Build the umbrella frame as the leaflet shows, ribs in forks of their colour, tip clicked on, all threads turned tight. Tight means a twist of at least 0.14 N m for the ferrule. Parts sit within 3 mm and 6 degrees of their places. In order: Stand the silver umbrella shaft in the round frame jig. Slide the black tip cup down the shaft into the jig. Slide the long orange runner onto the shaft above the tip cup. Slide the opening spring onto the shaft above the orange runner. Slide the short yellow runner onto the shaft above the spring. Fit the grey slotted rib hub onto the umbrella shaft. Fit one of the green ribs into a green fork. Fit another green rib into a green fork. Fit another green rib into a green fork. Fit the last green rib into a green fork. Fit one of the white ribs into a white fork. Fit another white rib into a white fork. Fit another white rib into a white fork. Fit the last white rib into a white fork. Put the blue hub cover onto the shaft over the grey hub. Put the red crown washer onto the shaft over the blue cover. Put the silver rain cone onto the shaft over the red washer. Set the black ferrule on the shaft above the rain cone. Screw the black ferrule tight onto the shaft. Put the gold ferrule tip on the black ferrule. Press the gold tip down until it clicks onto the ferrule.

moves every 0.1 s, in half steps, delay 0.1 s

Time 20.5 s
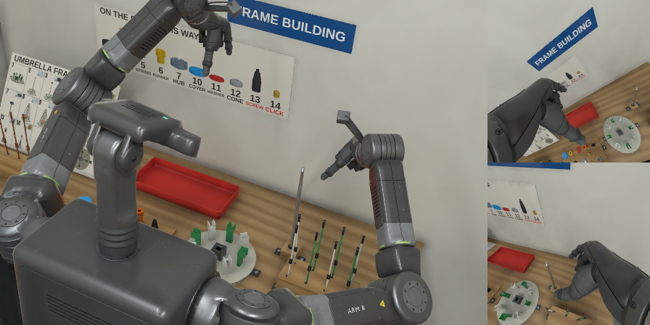C536 R565719552448582526546501589048t515503625i516589625m506544574r490540566l479539560e583717448 L493669580509600497458501409072t515512623i515394624m506457574r490460566l479461560e425672539

R484590537509498514500t500512500i500488500 L415562478489496475500
R482586535507498514500t500511500i500488500 L415562476489498477500
R481580531508498512500t500510500i500488500 L416562474487498477500
R482566527506498509500t500509500i500488500 L417562476487496475500
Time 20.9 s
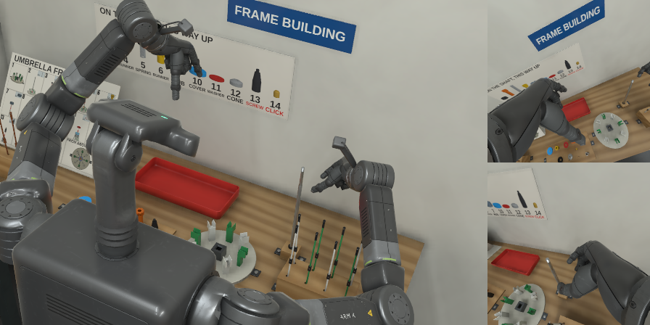C536 R561738561440574529544501590028t515516625i516574626m506544574r490540566l479539560e578728450 L476683575526596490460501408072t515512623i515394624m506457574r490460566l479461560e403691543

R484548519t500509500i500495500 L419562477489496477500
R485528511502500502500t500503500 L425558478490496479500e393562457
R491514504t501510498i501488497m500500499r500500499l500500499 L439548481492498482500
R496504499t500501500i500498500m500500501r500499500l500499500 L458532487493498486500
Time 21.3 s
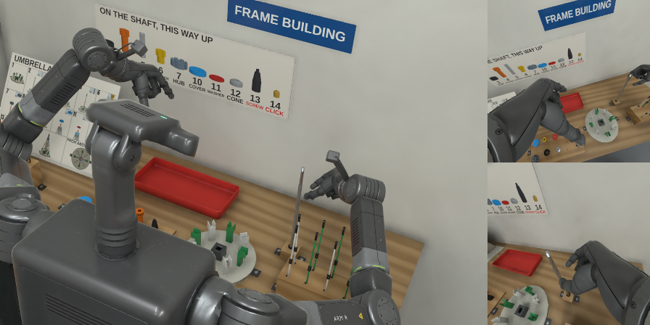C536 R558747565437571530543500590016t515525625i516567626m506544574r490540566l479539560e573734452 L460696570542589484464501407072t515512623i515394624m506457574r490460566l479461560e380707536

Rt500504499i500497499m500500501r500499500l500499500 L475518491
Rt501519494i502485494m500500498r500500498l500500498 L491506496498500498500
Rt500501500i499500500m500500499r500501500l500501500
Rt500510497i501492497m500500498r500501499l500501499
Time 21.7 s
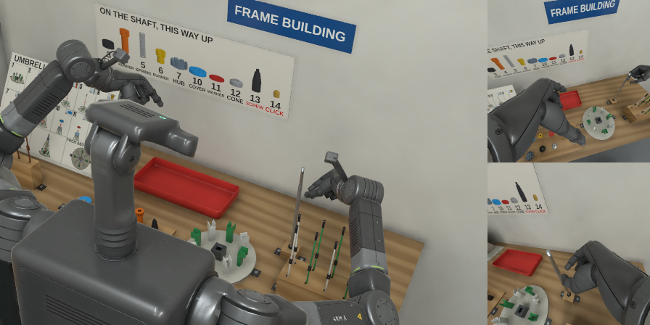C536 R557748565437571531544500590003t516533623i516558623m506544574r490540565l479539559e573734452 L456700569547587482464500407072t515512623i515394624m506457574r490460566l479461560e371711531

Rt499491503i498511504m500500501r500500501l500500501
Rr500500501
R500498498
Rm500500501 L501498496
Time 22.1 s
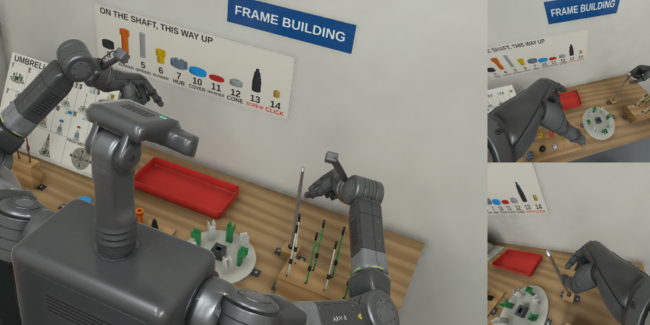C536 R557748565437571531544500590005t515533624i515561625m506544574r490540565l478539559e573734452 L456700569547587482464500407072t515512623i515394624m506457574r490460566l479461560e371711531

hold
R502498498
hold
hold
hold
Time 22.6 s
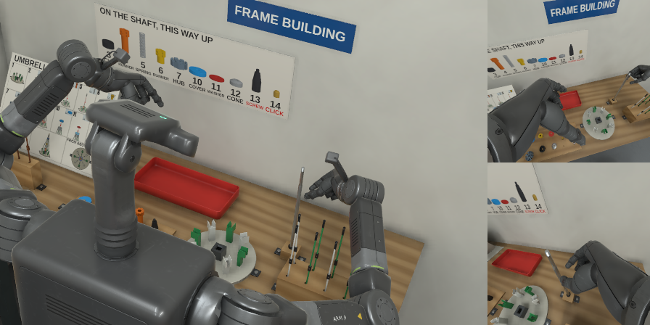C536 R558748565437571531544500590009t515530624i515564626m506544575r490540566l478539559e573734452 L456700569547587482464500407072t515512623i515394624m506457574r490460566l479461560e371711531

R496502499
R491510502502500502500
R484516507
R482518508
R480518508
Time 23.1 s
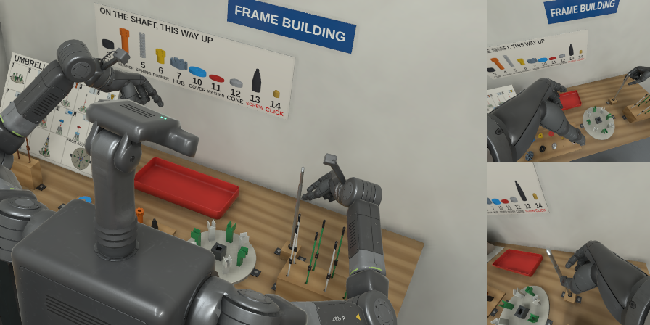C536 R556750566436570531544500590009t515530624i515564626m506544575r490540566l478539559e572736452 L456700569547587482464500407072t515512623i515394624m506457574r490460566l479461560e371711531

R485516505
R489510502
R494504501
hold
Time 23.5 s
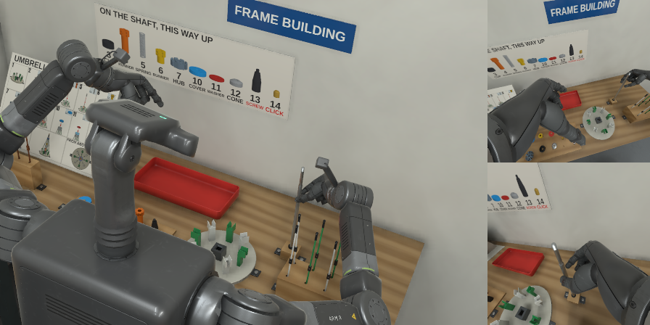C536 R553754568436570531544500590009t515530624i515564626m506544575r490540566l478539559e570737454 L456700569547587482464500407072t515512623i515394624m506457574r490460566l479461560e371711531

hold
Rt500503500i501496500
Rt500506500i501494500
Ri501493500
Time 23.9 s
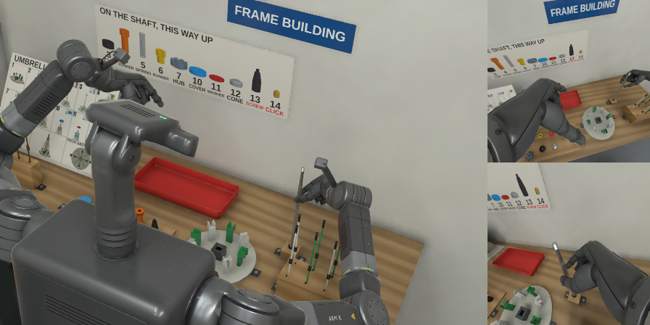C536 R552754568436570531544500590007t515531624i516562626m506544575r490540566l478539559e570737454 L456700569547587482464500407072t515512623i515394624m506457574r490460566l479461560e371711531

Rt500505500i501494500
Rt500505500i501494500
Rt500504499i500495498
Rt501510496i502489495m500500497r500500498l501500498
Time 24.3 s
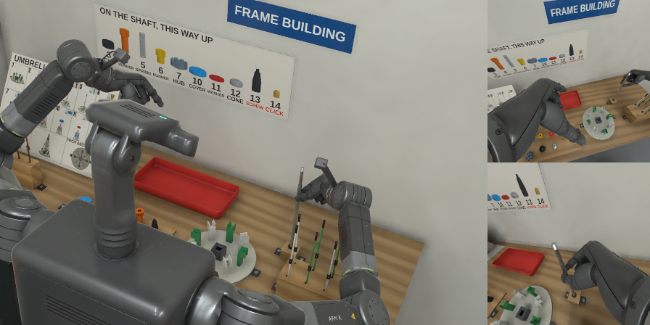C536 R552754568436570531544500590000t515535625i516557627m506544575r490540566l478539559e570737454 L456700569547587482464500407072t515512623i515394624m506457574r490460566l479461560e371711531

Rt502516493i503484492r500500497
Rt502517493i503483493m500500497l501501497
Rm500500497r500500497
Rm500500497r500500497l501500498
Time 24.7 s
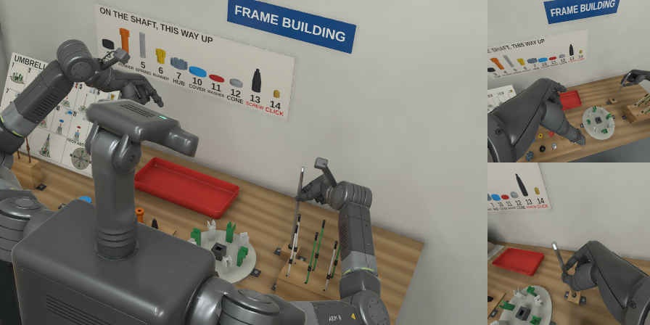C536 R552754568436570531544500590000t515536624i517555625m506544572r490540563l479539557e570737454 L456700569547587482464500407072t515512623i515394624m506457574r490460566l479461560e371711531

Rt502516495m500500497r500500497l500500498
Rm500500497r500500497l500500498
R500496498
R500488498t502516494m500500497r500501497l500501498
R500476498
